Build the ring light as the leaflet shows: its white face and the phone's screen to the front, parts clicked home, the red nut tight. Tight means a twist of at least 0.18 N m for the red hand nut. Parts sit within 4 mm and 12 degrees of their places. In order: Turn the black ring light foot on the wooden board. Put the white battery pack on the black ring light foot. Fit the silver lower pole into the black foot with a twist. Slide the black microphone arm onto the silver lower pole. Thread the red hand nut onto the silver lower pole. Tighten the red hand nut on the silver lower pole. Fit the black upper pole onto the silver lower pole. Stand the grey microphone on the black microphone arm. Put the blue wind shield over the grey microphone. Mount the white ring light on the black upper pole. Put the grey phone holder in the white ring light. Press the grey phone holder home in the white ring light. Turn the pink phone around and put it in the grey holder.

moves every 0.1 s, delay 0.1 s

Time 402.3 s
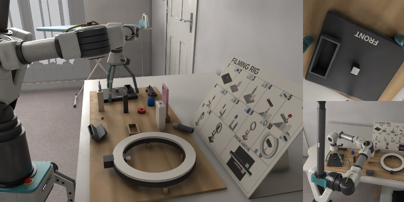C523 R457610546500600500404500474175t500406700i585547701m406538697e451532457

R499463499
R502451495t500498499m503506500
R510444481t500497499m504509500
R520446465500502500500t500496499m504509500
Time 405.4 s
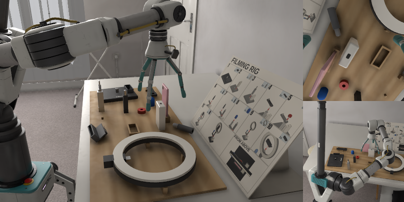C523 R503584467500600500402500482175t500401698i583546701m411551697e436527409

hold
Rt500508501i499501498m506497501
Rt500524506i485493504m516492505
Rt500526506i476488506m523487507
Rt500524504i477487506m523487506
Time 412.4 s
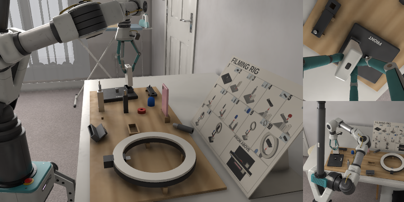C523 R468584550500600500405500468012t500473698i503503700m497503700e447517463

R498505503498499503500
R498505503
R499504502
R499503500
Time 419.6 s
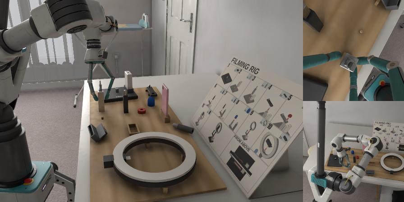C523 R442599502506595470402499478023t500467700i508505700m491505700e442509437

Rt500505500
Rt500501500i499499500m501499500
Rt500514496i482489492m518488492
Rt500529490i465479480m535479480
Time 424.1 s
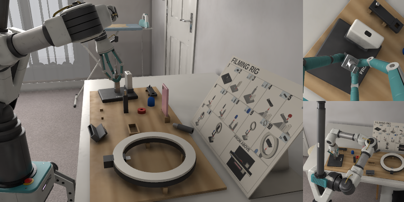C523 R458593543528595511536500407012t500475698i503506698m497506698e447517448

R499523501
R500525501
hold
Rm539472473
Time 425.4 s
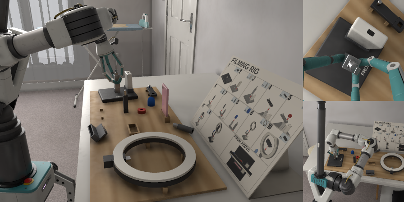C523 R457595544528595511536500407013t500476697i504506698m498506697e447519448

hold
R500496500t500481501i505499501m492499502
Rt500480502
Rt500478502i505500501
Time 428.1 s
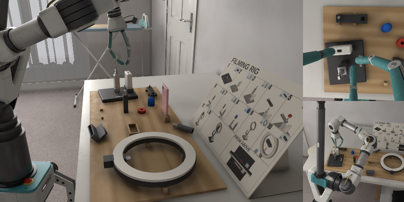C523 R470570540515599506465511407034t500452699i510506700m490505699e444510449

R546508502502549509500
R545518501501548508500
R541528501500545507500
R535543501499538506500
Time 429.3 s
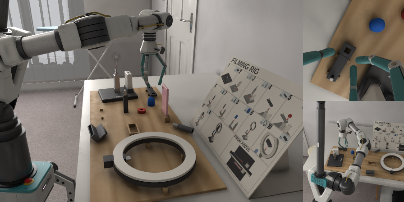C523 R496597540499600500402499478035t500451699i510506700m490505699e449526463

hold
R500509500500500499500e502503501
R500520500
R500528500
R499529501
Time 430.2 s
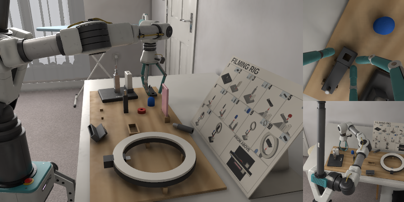C523 R496608540500600500402500478035t500451699i510506700m490505699e451531463

R499500501499499499500
hold
hold
R499499501500500500500
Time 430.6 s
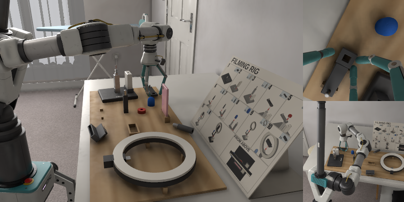C523 R497609540500600500402500478035t500451699i510506700m490505699e451531463

Rt500505500i495497499m504498500
hold
Rt500505500i495497500m504498500
Rt500505500i496498500m504497500
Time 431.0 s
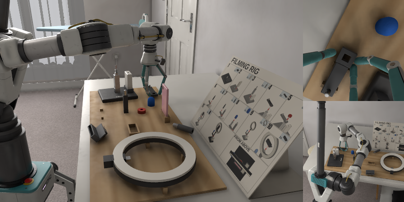C523 R497609540500600500402500478027t500455699i506504699m493504699e451531463

Rt500505500m504498500
Rt500505501
Rt500507499i490495496m510495495
Rt500522495i473485485m528484485
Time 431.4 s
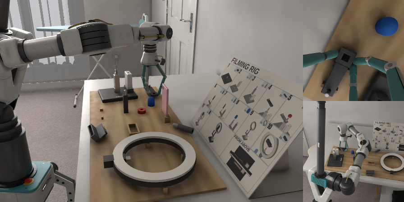C523 R497609540500600500402500478022t500460700i505502700m495503700e451531463

Rt500536489i458476472m542476472
Rt500539487i454474467m546473467
Rt500539488i453473467m547473467
Rm547472467
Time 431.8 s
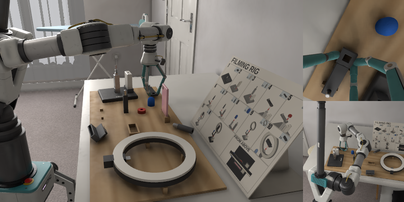C523 R497609540500600500402500478017t500464698i503503699m496503699e451531463

R499495500
R499487501
R496477506500495500500
R490468515500487500500
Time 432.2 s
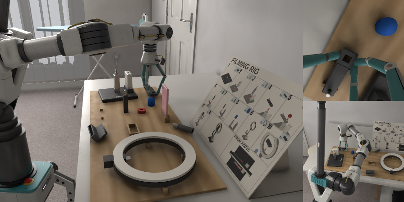C523 R497608540500600500402500478017t500465698i503503699m497503699e451531463

R482463527500478500500
R476462537500469500500
R471463542500463500500
R469466543500460500500
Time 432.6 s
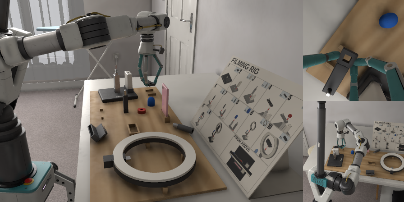C523 R492597547500600500409500458017t500465698i503503699m497503699e449526468

R467466537500457499500
R465466528500455500500
R463465514500453500500
R462464500500453500500
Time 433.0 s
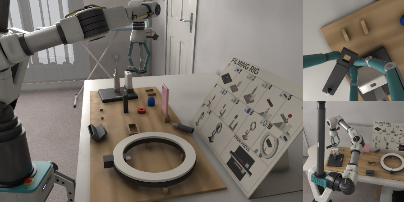C523 R482586559501600500439500421017t500465698i503503699m497503699e446521477

R462465485500453500500
R462466472500455500500
R463470464500457501500
R464474459500458501500
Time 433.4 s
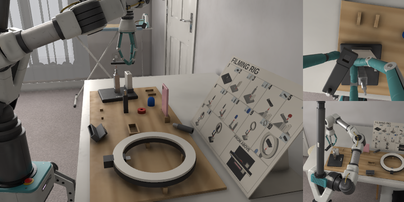C523 R470575557501600500488500401017t500465698i503503699m497503699e446515471

R468485463500464501500
R476499471500472501500
R485508483500483501500e502506479
R492508492e501503489
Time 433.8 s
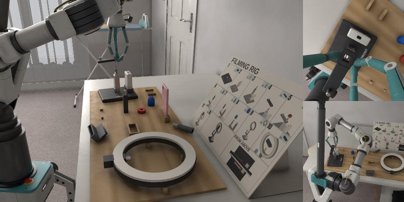C523 R459569544501600501531501405017t500465698i503503699m497503699e446514457

R496503498e501503496
R498500500499499500500e501502501
hold
hold
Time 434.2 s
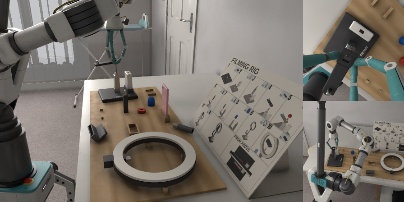C523 R457571542500600501538501408017t500465698i503503699m497503699e446514454

R499501502498501502500
R500504502497503503500
R500505502
R499504501
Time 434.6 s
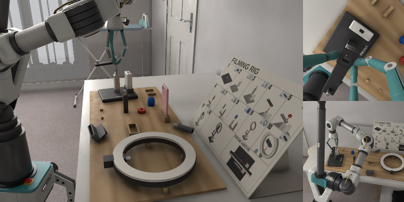C523 R457571542499600499537500407017t500465698i503503699m497503699e446515456

R499503501
R499504501
R499506501
R499507501
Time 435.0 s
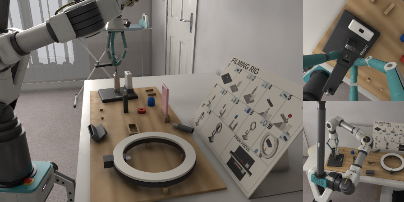C523 R458573542497600498536499407017t500465698i503503699m497503699e447515457

R499507501
R499507501
R499507501
R499507500
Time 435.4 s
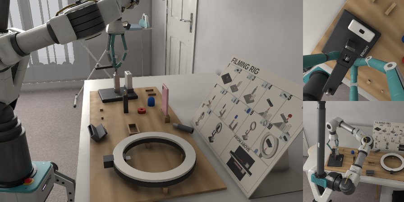C523 R458576542497600498536499407017t500465698i503503699m497503699e447517456

R499506500
R499506501
R499504501
hold
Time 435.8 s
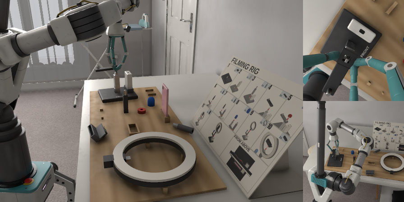C523 R458578542497600498536499407017t500465698i503503699m497503699e448518456

hold
hold
R499507501
R499514501
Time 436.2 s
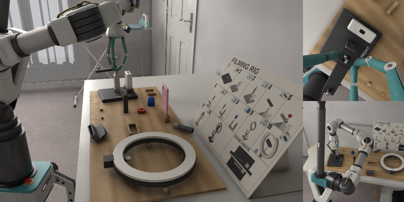C523 R458579542497600498536499407017t500465698i503503699m497503699e448518456

R499518501
R499515501
R499509501
hold
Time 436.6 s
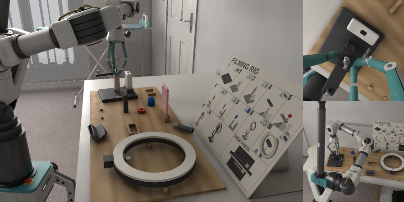C523 R457584542497600498536499407017t500465698i503503699m496503699e448521455

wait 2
Rt500529492i464478477m537478477
Rt500510498i487492494m513492494
Rt500499500i501500500m499500500
Rt500499500i501500500m499500500
R499499501t500499500i501500500m499500500
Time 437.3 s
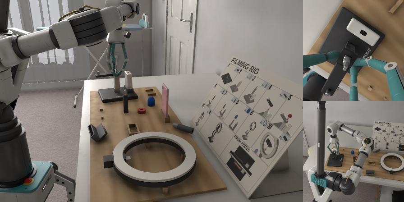C523 R457585542497600498536499407020t500463698i503504699m495504700e449522455

Rt500499500i501500500m499500500
R499498501t500495500i506503499m495502499
R499496501t500487501i518509499m484508499
R499489501t500483501i527514499m476513499
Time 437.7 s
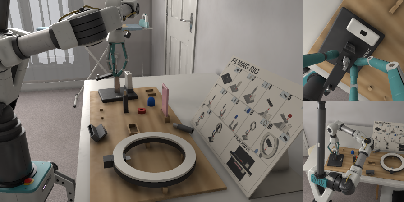C523 R458585542497600498536499407026t500460698i506505699m492505700e449522455

R501482501t500484501i527514500m474515500
R512476499500497500500t500492500
R526476497500493500500t500499500i507504501m493504500
R545486494500489500500t500503500
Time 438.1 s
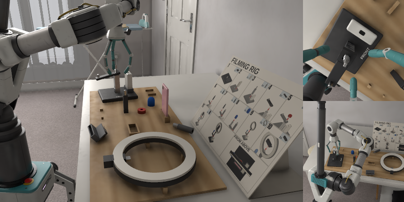C523 R459580542497600498537499407084t500440699i537521699m463521699e448519456

R559498491500485499500t500504500
R566509485501482499500t500504500
R565515478501480499500t500504500
R554519464501479498500t500504500
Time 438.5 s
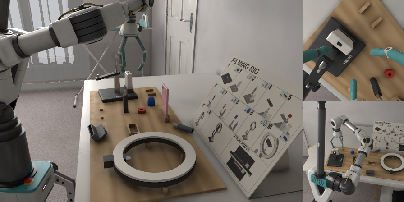C523 R476578539497600498550500414084t500444699i539522700m462522699e448521457

R540520451501478498500t500504500
R520520439501478498500t500504500e498513447
R505519433501479499500t500505500
R493521432500481499500t500505500
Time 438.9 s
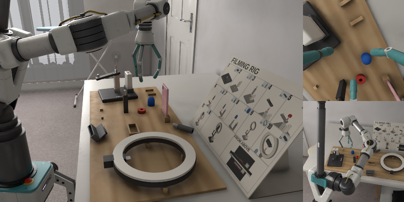C523 R492585525499600499570500428080t500450699i539522700m462522699e449526448

R488523435500483499500t500504500
R489527450500487499500
R491528466500491500500
R495521484
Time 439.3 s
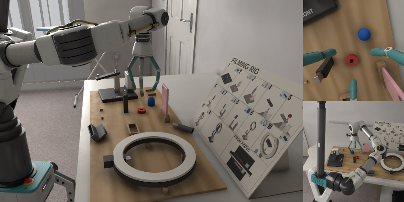C523 R489593503501600500583499444077t500455699i539522700m462522699e445530426

hold
hold
hold
R499499501
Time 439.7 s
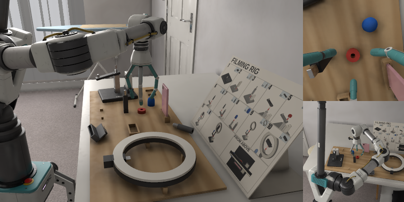C523 R488598498500600500585500448077t500455699i539522700m462522699e444534421

hold
R499505501t500505500i495497500m505497500
R498515500t500511500i490494500m510494500
R497525500t500512500i489494500m510494500
R498530500t500504500i495497499m505497499
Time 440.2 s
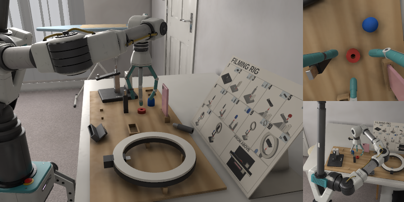C523 R488600498500600500585500447065t500461699i534520700m467519699e444534421

R498527501t500516496i479488494m521488494
R499520501t500501500i498499500m501499500
R499512501t500512498i486492497m513493497
Rt500495502i510506503m490506503
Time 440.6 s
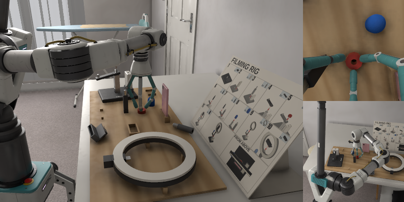C523 R488609498500600500585500447030t500475697i517510696m483510696e444539421

Ri510505503m491505503
Rt500493502i510506503m490506503
Ri503502501m497502501
Ri499500499m501499499
